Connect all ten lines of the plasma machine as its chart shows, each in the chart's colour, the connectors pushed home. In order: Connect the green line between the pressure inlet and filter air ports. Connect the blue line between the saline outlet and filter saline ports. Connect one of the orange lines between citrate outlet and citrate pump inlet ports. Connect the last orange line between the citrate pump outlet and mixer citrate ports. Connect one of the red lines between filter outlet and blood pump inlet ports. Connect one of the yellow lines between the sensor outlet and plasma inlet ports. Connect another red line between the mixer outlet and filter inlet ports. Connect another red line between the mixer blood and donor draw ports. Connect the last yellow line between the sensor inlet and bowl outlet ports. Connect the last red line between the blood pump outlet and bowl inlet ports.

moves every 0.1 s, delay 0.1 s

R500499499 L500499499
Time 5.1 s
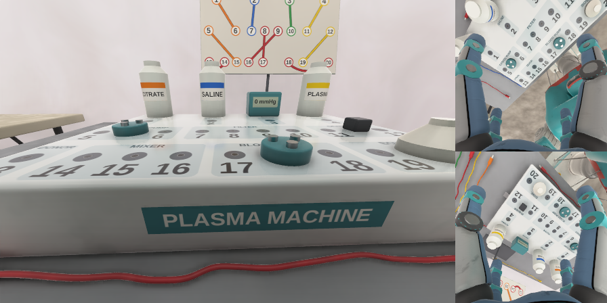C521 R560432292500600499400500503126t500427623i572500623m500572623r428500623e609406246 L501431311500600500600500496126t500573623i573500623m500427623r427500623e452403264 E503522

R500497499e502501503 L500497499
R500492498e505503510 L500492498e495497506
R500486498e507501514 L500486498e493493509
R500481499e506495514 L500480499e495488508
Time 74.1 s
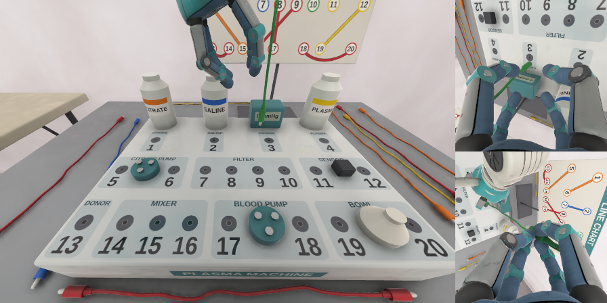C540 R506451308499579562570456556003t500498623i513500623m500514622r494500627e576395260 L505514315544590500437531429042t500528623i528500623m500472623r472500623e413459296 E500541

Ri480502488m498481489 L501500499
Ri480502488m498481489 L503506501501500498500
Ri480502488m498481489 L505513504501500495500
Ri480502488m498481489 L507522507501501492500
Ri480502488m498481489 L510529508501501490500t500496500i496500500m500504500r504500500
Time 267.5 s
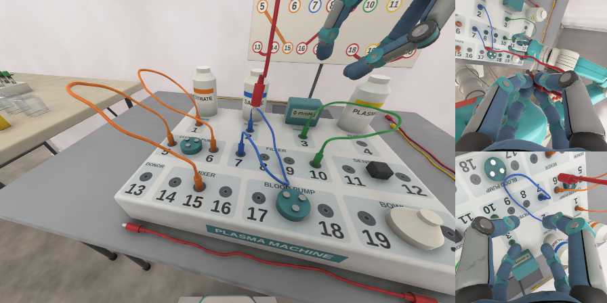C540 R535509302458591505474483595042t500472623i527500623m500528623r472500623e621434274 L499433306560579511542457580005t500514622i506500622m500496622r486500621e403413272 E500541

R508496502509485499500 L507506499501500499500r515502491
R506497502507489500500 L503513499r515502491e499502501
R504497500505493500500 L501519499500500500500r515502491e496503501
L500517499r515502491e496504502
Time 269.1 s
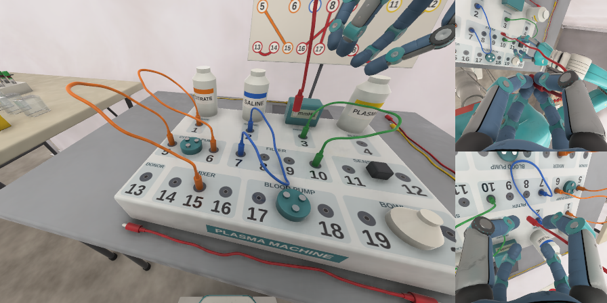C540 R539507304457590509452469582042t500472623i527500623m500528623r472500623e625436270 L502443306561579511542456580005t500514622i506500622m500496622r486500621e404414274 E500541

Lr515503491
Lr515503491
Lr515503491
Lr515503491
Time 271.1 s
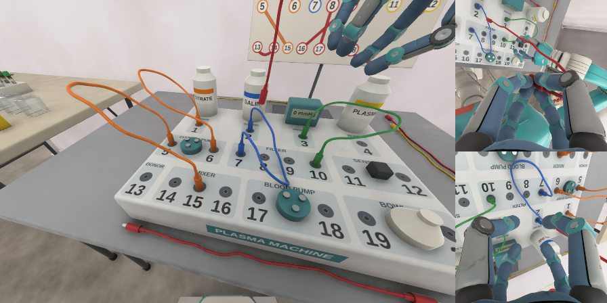C540 R539507304457590509452469582042t500472623i527500623m500528623r472500623e625436270 L502443306561579511542456580005t500514621i506500622m500496622r486500621e404414274 E500541

Lt501488494r515504492
Lr515504491
Lt501488493r515504491
Lt501488493r515504491
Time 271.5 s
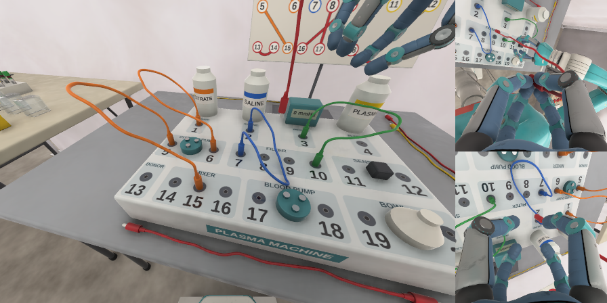C540 R539507304457590509452469582042t500472623i527500623m500528623r472500623e625436270 L502443306561579511542456580005t500514622i506500622m500496622r486500622e404414274 E500541

Lt501488493r515504492
Lt501488493r515504491
Lt501488493r515504491
Lt501489493r515504491
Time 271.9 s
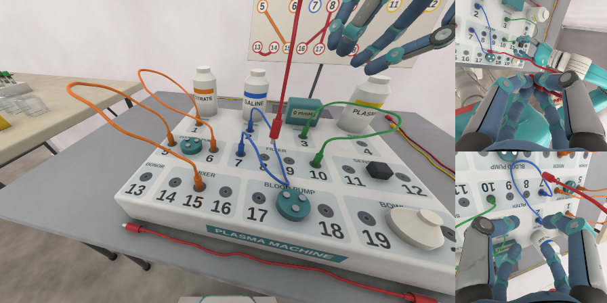C540 R539507304457590509452469582042t500472623i527500623m500528623r472500623e625436270 L502443306561579511542456580005t500514622i506500622m500496622r486500621e404414274 E500541

Lt501489493r515504491
Lt501489494r515504492
Lt501488494r514504492
Lt501488494r514504492
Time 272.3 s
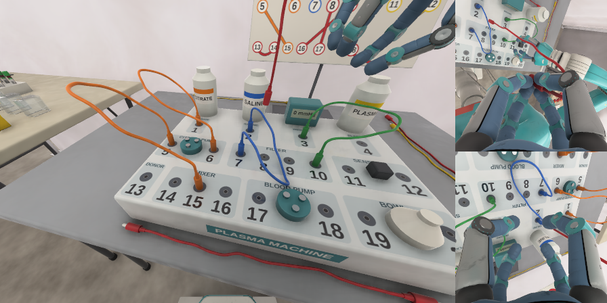C540 R539507304457590509452469582042t500472623i527500623m500528623r472500623e625436270 L502443306561579511542456580005t500514621i506500622m500496622r486500621e404414274 E500541

Lt501488494r514504492
Lt501488493r515504491
Lt501488493r515504492
Lt501488493r514504492
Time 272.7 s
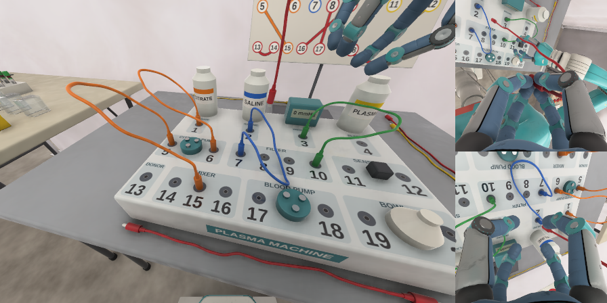C540 R539507304457590509452469582042t500472623i527500623m500528623r472500623e625436270 L502443306561579511542456580005t500514622i506500622m500496622r486500621e404414274 E500541

Lt501488494r514504492
Lt501489494r515504492
Lt501488493r515504491
Lt501488493r515504492
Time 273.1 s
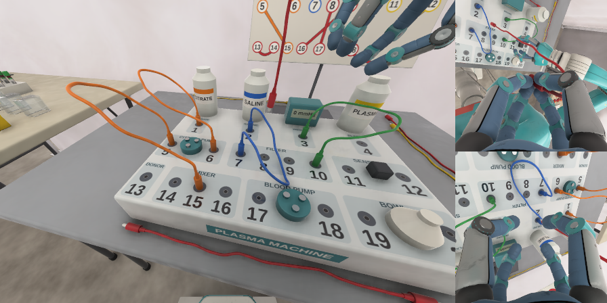C540 R539507304457590509452469582042t500472623i527500623m500528623r472500623e625436270 L502443306561579511542456580005t500514622i506500622m500496622r486500621e404414274 E500541

Lt501488493r514504492
Lt501488493r514504491
Lt501488493r514504491
Lt501488494r514504492
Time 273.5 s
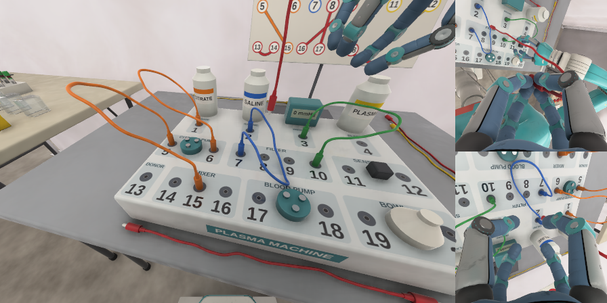C540 R539507304457590509452469582042t500472623i527500623m500528623r472500623e625436270 L502443306561579511542456580005t500514622i506500622m500496622r486500621e404414274 E500541

Lt501488493r514504492
Lt501488493r514504492
Lt501488493r514505492
Lt501488493r514505492
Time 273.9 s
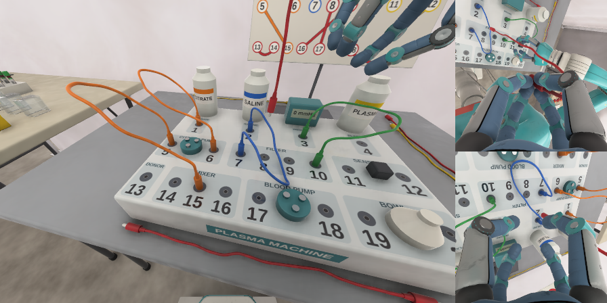C540 R539507304457590509452469582042t500472623i527500623m500528623r472500623e625436270 L502443306561579511542456580005t500514622i506500622m500496622r486500621e404414274 E500541

Lt501488493r514505492
Lt501488493r514505492
Lt501488493r514505492
Lt501488493r514505492
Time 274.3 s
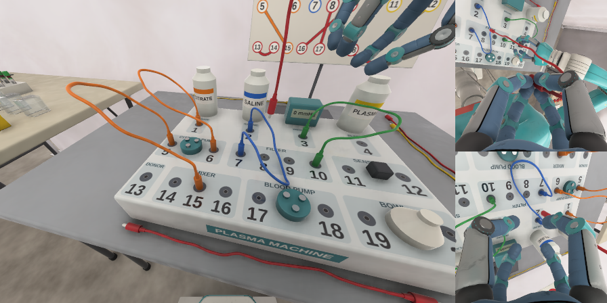C540 R539507304457590509452469582042t500472623i527500623m500528623r472500623e625436270 L502443306561579511542456580005t500514622i506500622m500496622r486500621e404414274 E500541

Lt501488493r514505492
Lt501488493r514505492
Lt501488493r514505492
Lt501488493r514505492
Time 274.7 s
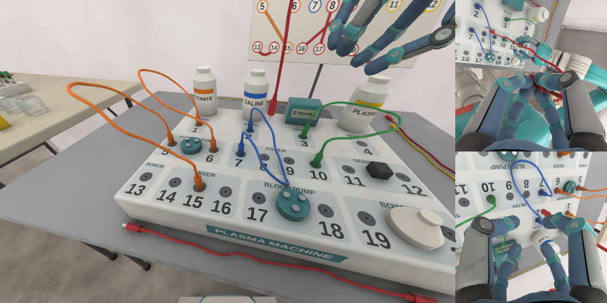C540 R539507304457590509452469582042t500472623i527500623m500528623r472500623e625436270 L502443306561579511542456580005t500514622i506500622m500496622r486500621e404414274 E500541

Lt501488493r514505492
Lt501488493r514505492
Lt501488493r514505492
Lt501488493r514505492
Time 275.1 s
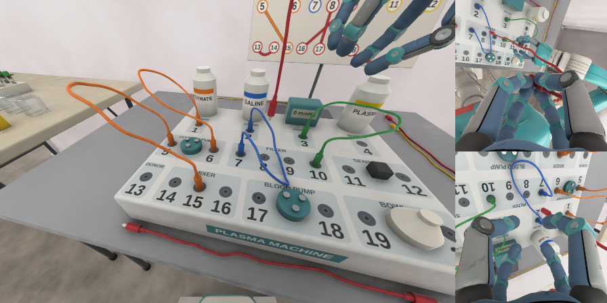C540 R539507304457590509452469582042t500472623i527500623m500528623r472500623e625436270 L502443306561579511542456580005t500514622i506500622m500496622r486500621e404414274 E500541

Lt501488493r514505492
Lt501488493r514505492
Lt501488493r514505492
Lt501488493r514505492
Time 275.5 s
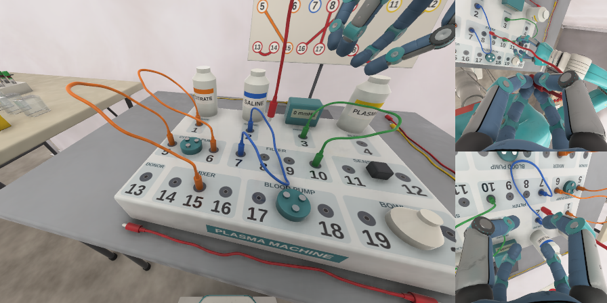C540 R539507304457590509452469582042t500472623i527500623m500528623r472500623e625436270 L502443306561579511542456580005t500514622i506500622m500496622r486500621e404414274 E500541

Lt501488493r514505492
Lt501488493r514505492
Lt501488493r514505492
Lt501488493r514505492
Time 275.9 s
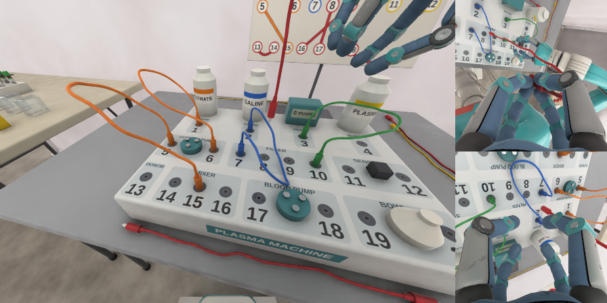C540 R539507304457590509452469582042t500472623i527500623m500528623r472500623e625436270 L502443306561579511542456580005t500514622i506500622m500496622r486500621e404414274 E500541

R497503500500500501500 Lt501488493r514505492
R492509503501500503500 Lt501488493r514505492
R486518506501499505500 Lt501488493r514505492
R481526509502499508500t500501500i499500500m500499500r501500500e489516518 Lt501488493r514505492
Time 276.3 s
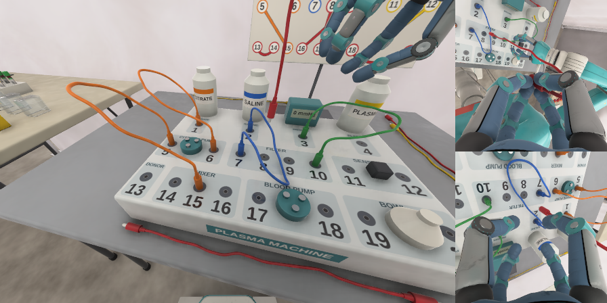C540 R537510305454588510453467582042t500472623i527500623m500528623r472500623e624437272 L502443306561579511542456580005t500514622i506500622m500496622r486500621e404414274 E500541

R477529510502499508500t500503499i496500499m500497499r503500499 Lt501488493r514505493
R477527509502499507500t500510496i486500495m500487495r513500495 Lt501488493r514505493
R480522507501500505500t500502500i498500500m500498500r502500500 Lt501488493r514505492
R484516504501500503500t500506498i491500497m500491497r509500497 Lt501488493r514505492
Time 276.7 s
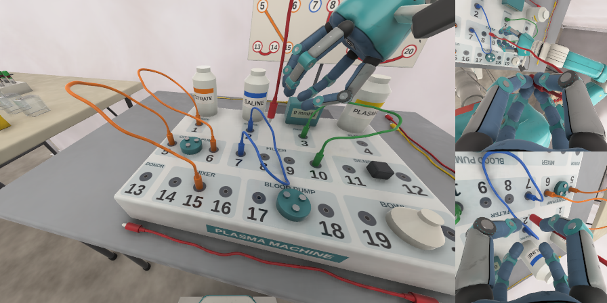C540 R527523309445583510456460581029t500478621i520500621m500521621r479500621e619445280 L502442306561579511542456580004t500514621i506500622m500496622r486500621e404414274 E500541

R488509502t500498502i504500502m500503502r497500502 Lt501488493r514505492
R491505501t500505499i492500498m500493498r507500498 Lt501488493r514505492
R493502501t500498502i502500502m500503502r497500502 Lt501488493r514505492
R495501501t500498501i504500502m500504502r496500502 Lt501488493r514505492
